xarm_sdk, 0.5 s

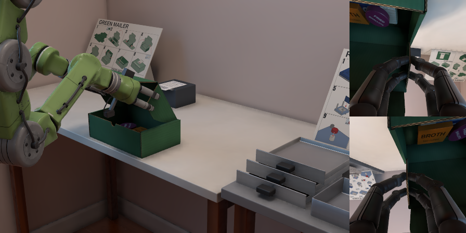R 532 -109 939, 86 -6 -51, 10 99 5, 0, tips 18 -7 146, 18 5 145, -18 6 146, -18 -6 145. L 534 115 939, 86 5 -51, -8 100 -5, 0, tips 19 9 145, 18 -3 144, -18 -6 146, -18 6 145. Base. Camera -416 -1129 1373, 68 66 -33, 70 -72 -1
right.set_servo_cartesian([532.1, -108.7, 939.3, 174.7, 59.3, 170.0])
right.set_gripper_position(0)
right.move_thumb(18.5, -6.7, 146.2)
right.move_index(18.4, 5.1, 145.2)
right.move_middle(-18.4, 6.2, 146.3)
right.move_ring(-18.4, -5.7, 144.6)
left.set_servo_cartesian([533.8, 115.1, 939.1, -174.8, 59.2, -170.7])
left.set_gripper_position(0)
left.move_thumb(18.6, 8.9, 145.3)
left.move_index(18.4, -2.9, 144.3)
left.move_middle(-18.4, -6.1, 146.0)
left.move_ring(-18.4, 5.9, 145.2)
base.move(0.0, 0.0, 0.0)

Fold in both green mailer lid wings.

right.set_servo_cartesian([510.1, -108.9, 889.0, 161.9, 82.1, 159.6])
right.move_thumb(18.4, 27.3, 122.5)
right.move_index(18.4, -35.4, 111.2)
right.move_middle(-18.4, -37.6, 109.8)
right.move_ring(-18.4, 34.1, 113.0)
left.set_servo_cartesian([511.4, 115.8, 889.7, -162.0, 81.8, -160.4])
left.move_thumb(18.6, -21.7, 124.6)
left.move_index(18.4, 35.3, 112.5)
left.move_middle(-18.4, 37.5, 110.2)
left.move_ring(-18.4, -35.8, 111.2)
